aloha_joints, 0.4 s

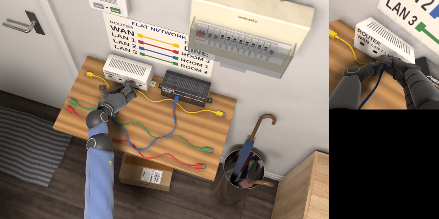R joints -12 36 3 106 -4 -45 104, 738 -600 55, 77 -28 -57, -3 -91 42, 1, tips 0 -14 177, 15 5 176, -15 15 179. Torso joints 922. Base. Camera 34 -766 1432, 40 0 -91, 0 -100 0
[-0.205, 0.623, 0.059, 1.848, -0.070, -0.788, 1.821, 0.01, 0.000, -0.014, 0.177, 0.015, 0.005, 0.176, -0.015, 0.015, 0.179, 0.922, 0.000, 0.000, 0.000]

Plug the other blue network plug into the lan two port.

[-0.191, 0.622, 0.058, 1.836, -0.079, -0.786, 1.822, 0.00, 0.000, -0.009, 0.175, 0.015, 0.007, 0.176, -0.015, 0.006, 0.175, 0.922, 0.000, 0.000, 0.000]
